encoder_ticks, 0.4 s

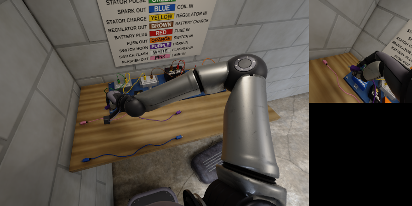R joints 117 29 57 120 27 41 -60, 496 87 177, 22 42 -88, 91 25 34, 4, tips 13 27 104, 13 50 105, 5 37 55, -8 35 50. Torso joints 800. Base. Head -14 52. Camera 124 -20 617, 60 -15 -78, -25 -97 0
3376,2384,2695,3416,2357,2516,1369,4,13,27,104,13,50,105,5,37,55,-8,35,50,800,0,0,2048,1887,2634

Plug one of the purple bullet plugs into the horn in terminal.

3521,2552,2549,3431,2265,2344,1185,0,13,33,103,14,44,103,5,37,56,-8,36,49,800,0,0,2048,1887,2634
